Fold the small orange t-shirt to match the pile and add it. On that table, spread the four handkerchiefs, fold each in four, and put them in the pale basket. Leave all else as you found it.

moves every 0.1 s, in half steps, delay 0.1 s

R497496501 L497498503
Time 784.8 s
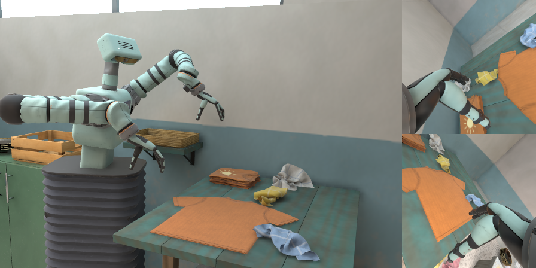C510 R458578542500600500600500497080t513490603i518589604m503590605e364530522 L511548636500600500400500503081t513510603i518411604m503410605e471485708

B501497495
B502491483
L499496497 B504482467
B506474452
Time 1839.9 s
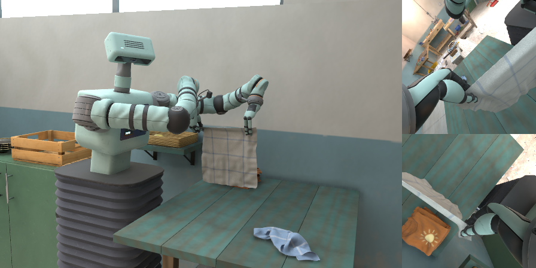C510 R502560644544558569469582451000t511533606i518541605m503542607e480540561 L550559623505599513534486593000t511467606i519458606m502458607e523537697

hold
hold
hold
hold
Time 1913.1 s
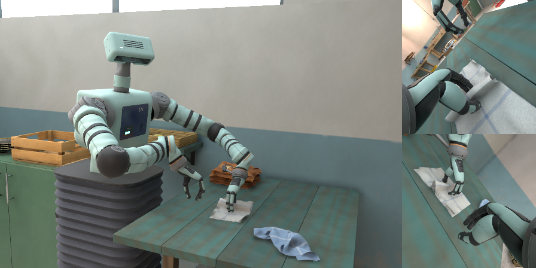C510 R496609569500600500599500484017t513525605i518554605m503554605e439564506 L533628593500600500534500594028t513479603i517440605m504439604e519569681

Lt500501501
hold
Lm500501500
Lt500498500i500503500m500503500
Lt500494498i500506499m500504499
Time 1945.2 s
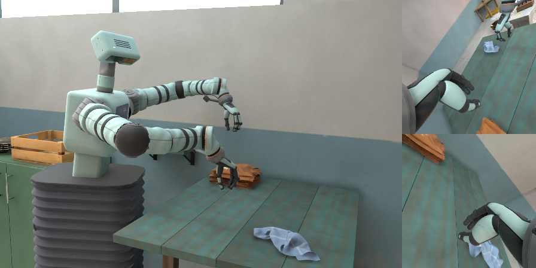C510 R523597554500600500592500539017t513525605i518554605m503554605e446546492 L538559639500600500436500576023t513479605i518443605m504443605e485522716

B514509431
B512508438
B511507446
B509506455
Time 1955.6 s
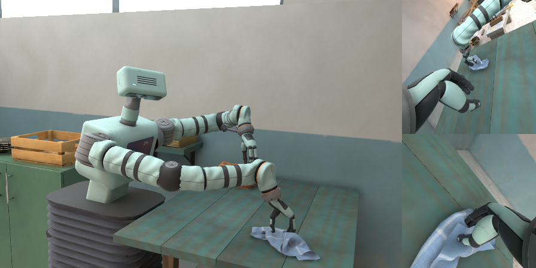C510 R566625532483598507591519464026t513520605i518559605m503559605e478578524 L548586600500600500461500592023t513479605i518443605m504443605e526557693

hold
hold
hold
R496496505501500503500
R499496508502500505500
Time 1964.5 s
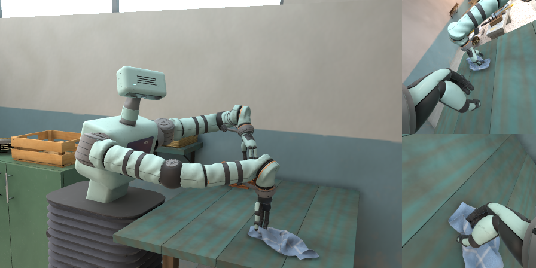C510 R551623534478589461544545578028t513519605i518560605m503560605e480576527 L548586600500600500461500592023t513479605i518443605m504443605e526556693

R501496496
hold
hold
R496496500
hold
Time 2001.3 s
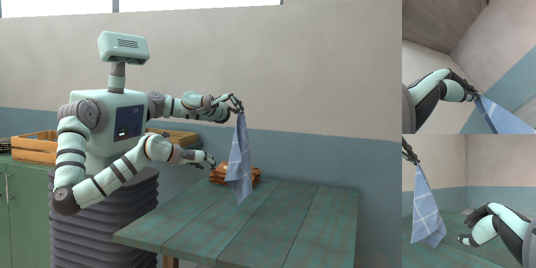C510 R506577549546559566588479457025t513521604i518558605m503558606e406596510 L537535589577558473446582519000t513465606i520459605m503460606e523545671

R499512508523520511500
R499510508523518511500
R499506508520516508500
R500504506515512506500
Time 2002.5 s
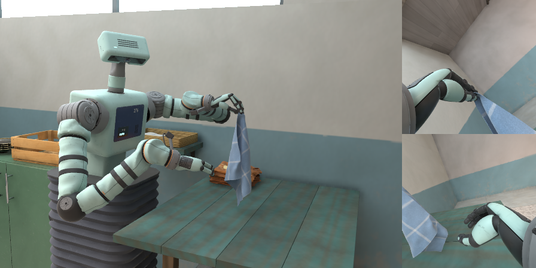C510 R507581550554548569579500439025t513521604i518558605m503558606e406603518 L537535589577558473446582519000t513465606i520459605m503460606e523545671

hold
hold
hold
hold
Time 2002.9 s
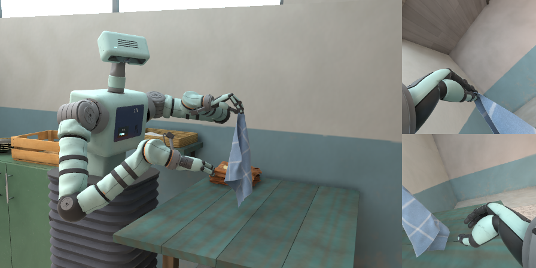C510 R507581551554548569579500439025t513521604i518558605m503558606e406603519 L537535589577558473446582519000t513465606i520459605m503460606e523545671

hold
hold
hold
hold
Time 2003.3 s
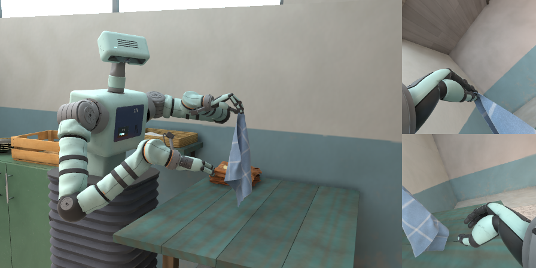C510 R507581551554548569579500439025t513521604i518558605m503558606e406603519 L537535589577558473446582519000t513465606i520459605m503460606e523545671

hold
hold
hold
hold
hold
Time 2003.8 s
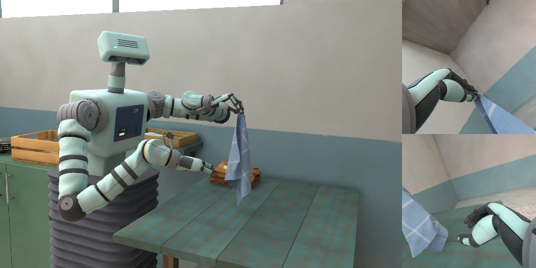C510 R507581551554548569579500439025t513521604i518558605m503558606e406603518 L537535589577558473446582519000t513465606i520459605m503460606e523545671

hold
hold
hold
hold
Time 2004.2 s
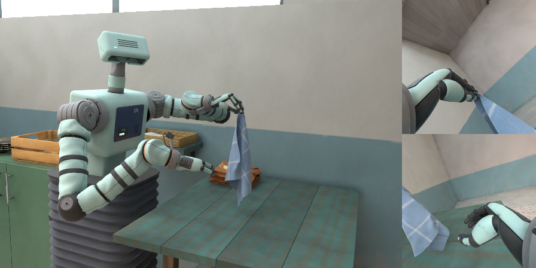C510 R507581551554548569579500439025t513521604i518558605m503558606e406603518 L537535589577558473446582519000t513465606i520459605m503460606e523545671

hold
hold
hold
R495504507493496502500 L501498503500498500500
R489510511487492501500 L504498501500494500500
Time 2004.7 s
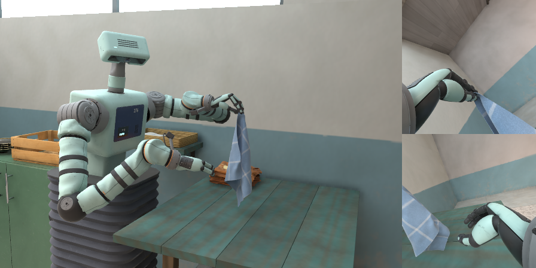C510 R507581551553550569580499440025t513521604i518558605m503558606e406603518 L537535589577558473445582519000t513465606i520459605m503460606e523545671

R485516516480488501500 L506496500500492500500
R481522521474484501500 L510496502500490500500
R482524523471484502500 L509498504499490502500
R484524524473484502500 L509498504499490502500
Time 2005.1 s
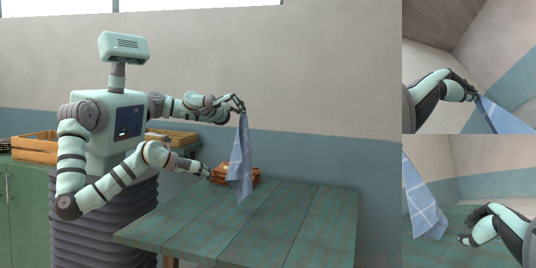C510 R503587555545562564586490450025t513521604i518558605m503558606e404601516 L540535589578558479443581515000t513465606i520459605m503460606e522548668

R486522525473484502500 L510496502500490500500
R487520523471482502500 L508496501500490500500
R489518523471482502500 L508498501500490500500
R491518524473484502500 L508498501500490500500
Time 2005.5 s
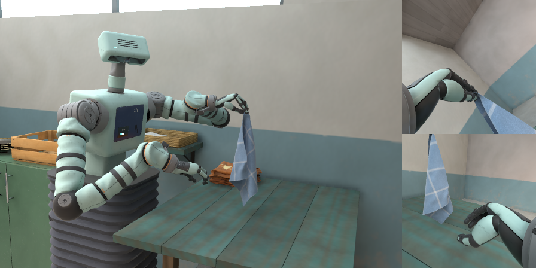C510 R500593560537576554592481464025t513521604i518558605m503558606e405599513 L542535589579559485442581510000t513465606i520459605m503460606e522550664

R492516527473484502500 L509496504499490502500e499502487
R492514527471482502500 L507496503499490502500e499502487
R494514526471482502500 L507496503500490500500
R497512525471484502500 L507496503502490501500
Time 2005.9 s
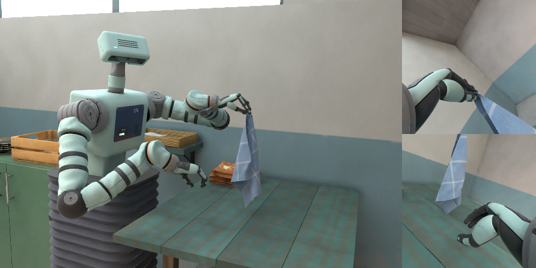C510 R499597565529587540595477481025t513521604i518558605m503558606e409598512 L545535590580560491441580506000t513465606i520458605m503460606e521552661

R497510525473484502500 L508498501501490503500
R499508525473484502500 L506498500499490502500
R501508526471484502500 L506498502500490500500
R501506524471482502500 L507496503500490500500
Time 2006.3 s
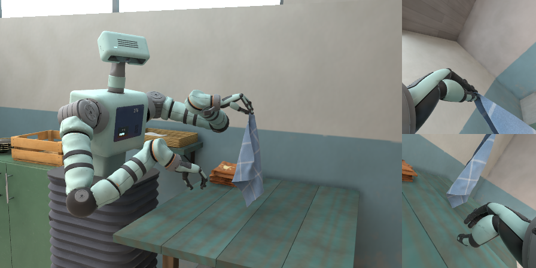C510 R499600570524594524597476498025t513521604i518558605m503558606e417596513 L547535590579561497439579501000t513465606i520458605m503460606e520554657

R503502525473482502500 L506496502500490500500
R505500526473484502500 L506496502500490500500
R505500526472486500500 L506496502500490500500
R505498526473486498500 L506498502499490502500
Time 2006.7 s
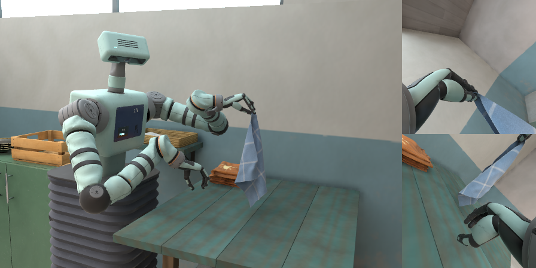C510 R500602574521598506596478515025t513521604i518558605m503558606e426593515 L549535590579561504439579497000t513465606i520458605m503460606e519556653

R507496526472486495500 L503496503499492502500
R508496524471488491500 L503496503500494500500e495510490
R510496525472490489500 L504498501500496500500e495510492
R511496526471490491500 L506498502500496500500e495508492
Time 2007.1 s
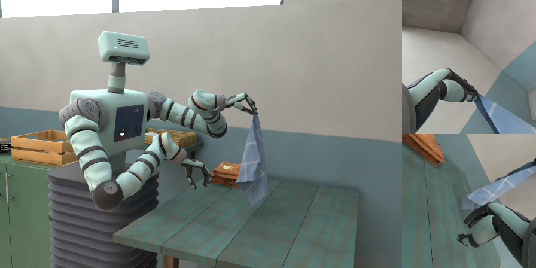C510 R503601579527595486593477529025t513521604i518558605m503558606e434592519 L550535591578562507438578493000t513465606i520458605m503460606e518559651

R513496528471488491500 L504496501500494500500
R514496529472488489500 L504496501500494500500
R515494527472488489500 L504496501500494500500
R516492525471490491500 L503498503500494500500e495508492
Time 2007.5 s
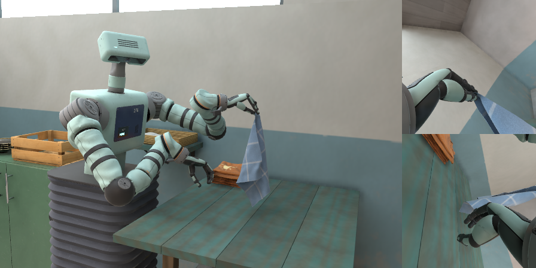C510 R506601585536588469588478542025t513521604i518558605m503558606e442590524 L552535591577563511438578491000t513465606i520458605m503461606e517560648

R518492526471490491500 L503496503500496500500e493512491
R521492530472488489500 L504496501500496500500
R521490528472488489500 L504498501500494500500
R522488526471488491500 L502498501500494500500
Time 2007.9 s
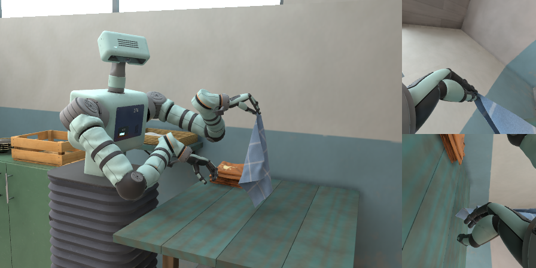C510 R512599590546576453583483554025t513521604i518558605m503558606e449587530 L553535591576563514438578488000t513465606i520458605m503461606e515562646

R526488527471488491500 L502496501499494502500e494508489
R526488527472490489500 L501496503e492510488
R526486527472490489500 L501498503500496500500e495506492
R528484528471488491500 L502496501500494500500e495504490
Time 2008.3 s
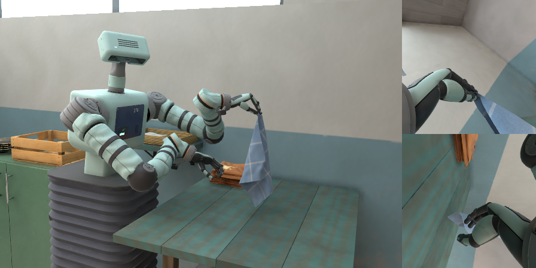C510 R518596596555560442577490563025t513521604i518558605m503558606e457581536 L554535592575564517438577486000t513465606i520458605m503461606e514564644

R530482527471488491500 L502496501500494500500e494504487
R531482525474488490500 L502496501500494500500e495504490
R524484520480490492500 L499498502500496500500e495502492
R518486515485494494500 L497496501500498500500e496502494
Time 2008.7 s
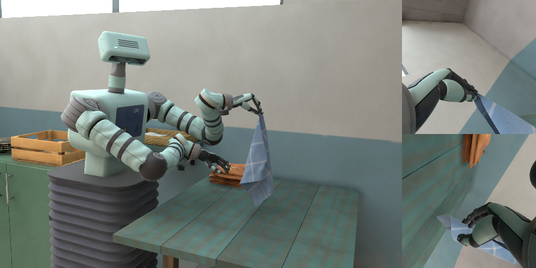C510 R526593601564543437571499570025t513521604i518558605m503558606e464574541 L555535592574564520438577483000t513465606i520458605m503461606e512566641

R508490507 L497496501
R499496502498498499500
hold
hold
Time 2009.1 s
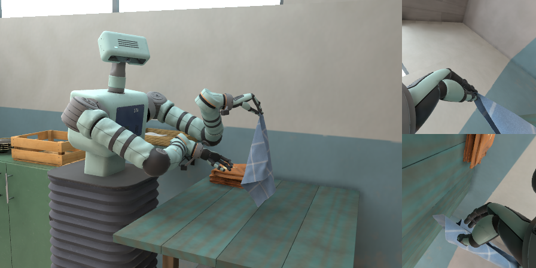C510 R527592602566540436570500572025t513521604i518558605m503558606e465572542 L555535592574564520438577483000t513465606i520458605m503461606e512566641

hold
hold
hold
hold
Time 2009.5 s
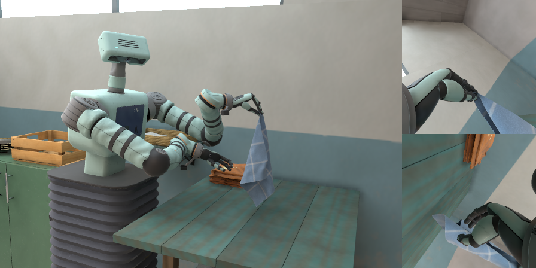C510 R527592602566540436570500572025t513521604i518558605m503558606e465572542 L555535592574564520438577483000t513465606i520458605m503461606e512566641

hold
hold
hold
hold
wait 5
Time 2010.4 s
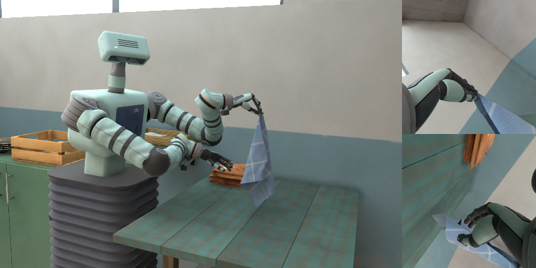C510 R527592602566540436570500572025t513521604i518558605m503558606e465572542 L555535592574564520438577483000t513465606i520458605m503461606e512566641

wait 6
R491500495506502502500 L497498501500502500500
R483504489511506504500 L497498501500506500500
R474506484519508505500 L497496501500512500500
R468506479523508507500 L495496502500516500500
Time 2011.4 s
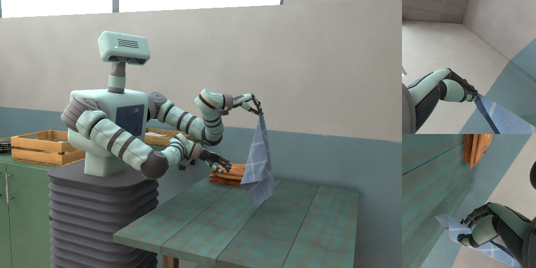C510 R524594600562548438572496569025t513521604i518558605m503558606e462576540 L555535592575564516437576486000t513465606i520458605m503461606e513566643

R466508476525510508500e476524473 L495496502500516500500
R469508475526512510500 L496496500500516500500
R471506476526510510500 L496496500500516500500
R473506476525510508500 L495496502500516500500
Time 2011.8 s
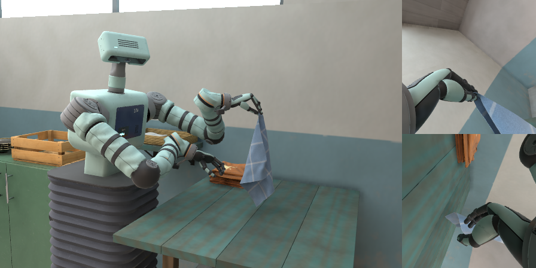C510 R517596594554564445578488562025t513521604i518558605m503558606e456582534 L555535592576564507436577494000t513465606i520458605m503461606e516565649

R473506476525510508500 L493498502500516500500
R475504475526512510500 L493498502498516499500e512486535
R477504476526512510500 L495496502498518499500
R479504477525510508500 L495496502500518500500
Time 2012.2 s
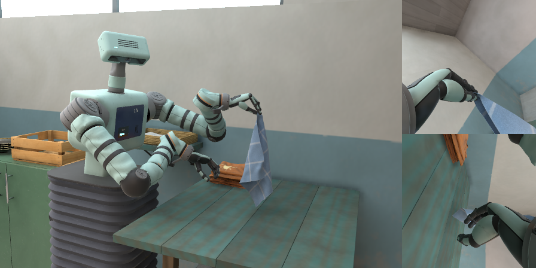C510 R511598589544578455584482552025t513521604i518558605m503558606e449587530 L554535592577564496436577502000t513465606i520458605m503460606e518562657

R481502478525510508500 L493496502500516500500
R481500478526510510500e473508476 L493496502500516500500
R481500478527510508500e475506475 L493498502500516500500
R483500476525510508500e472508478 L493498502500516500500
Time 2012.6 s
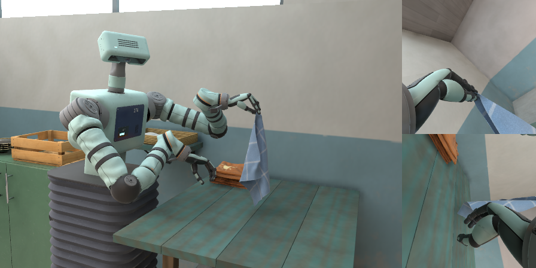C510 R507599585536588470588478542025t513521604i518558605m503558606e442590524 L553535592576564487437577510000t513465606i520459605m503460606e519560664

R487500478524510509500e472510483 L493496502500516500500
R488498480526510510500e474508484 L495494502500516500500
R488500480527510508500e472508483 L495496502500518500500
R488498480525510508500e474506484 L493498502500518500500
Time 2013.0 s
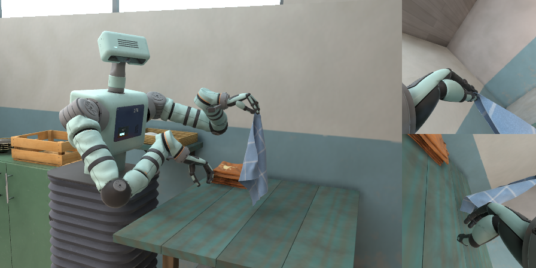C510 R504600580528595486593478530025t513521604i518558605m503558606e436592520 L552535592573564477439577518000t513465606i520459605m503460606e520557672

R489498483525510508500e476504484 L493498502500516500500
R491498484527510508500 L493496502500516500500
R494498483527510508500 L493496502500520500500
R493498484526510506500 L492496503500522500500
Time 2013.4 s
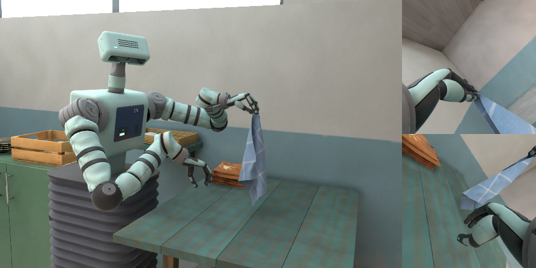C510 R502600577521598504596479518025t513521604i518558605m503558606e430593517 L551535591570564468442577527000t512465606i520459605m503460607e520555679

R495496485526510504500 L492496503500524500500
R496494483527510502500 L492496503499526502500
R498494482527510502500 L492496503499526502500e491478546
R501492481527510502500 L493496502500526500500
